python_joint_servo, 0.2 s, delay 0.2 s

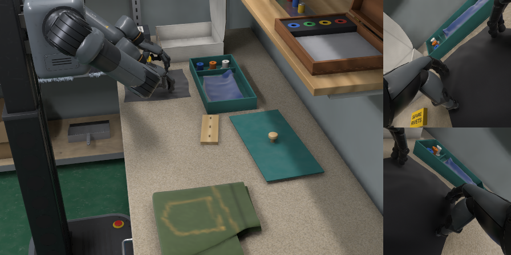R joints 49 -4 -94 86 10 -95 110, 365 211 827, 3 0 -100, 100 -5 3, 80, tips 16 -2 124, 28 94 125, 6 95 125, -13 40 67. L joints -39 76 -11 122 16 -26 53, 380 400 829, 1 1 -100, -100 7 -1, 80, tips 17 2 124, 28 -95 125, 6 -95 124, -13 -40 67. Torso joints 708. Base. Camera 152 -1648 1805, 15 84 -53, 98 -20 -3
right.servo_j([0.851, -0.069, -1.648, 1.498, 0.168, -1.650, 1.927])
right.gripper.move(0.080)
right.move_thumb(0.016, -0.002, 0.124)
right.move_index(0.028, 0.094, 0.125)
right.move_middle(0.006, 0.095, 0.125)
right.move_ring(-0.013, 0.040, 0.067)
left.servo_j([-0.686, 1.330, -0.189, 2.134, 0.278, -0.446, 0.928])
left.gripper.move(0.080)
left.move_thumb(0.017, 0.002, 0.124)
left.move_index(0.028, -0.095, 0.125)
left.move_middle(0.006, -0.095, 0.124)
left.move_ring(-0.013, -0.040, 0.067)
torso.move(0.708)
base.move(0.000, 0.000, 0.000)

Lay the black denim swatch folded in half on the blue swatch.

right.servo_j([0.895, -0.072, -1.695, 1.480, 0.226, -1.621, 1.980])
right.move_thumb(0.017, -0.002, 0.124)
right.move_middle(0.006, 0.095, 0.124)
right.move_ring(-0.013, 0.040, 0.066)
left.servo_j([-0.655, 1.296, -0.231, 2.101, 0.258, -0.438, 0.915])
left.move_thumb(0.017, 0.001, 0.124)
left.move_middle(0.006, -0.096, 0.124)
